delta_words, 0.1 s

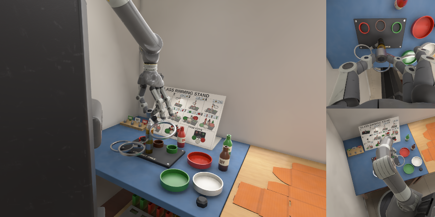R -48 271 878, 2 100 -3, 82 -3 -57, 24, tips 0 -23 175, 30 97 176, 0 24 177, -30 95 176. Base. Camera 499, 1 29 96, 100 -5 0

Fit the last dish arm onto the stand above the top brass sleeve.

R right 3 down 9 near 6 cw 3 close 15t500525489i500500500m500459479r500500500 B500500500
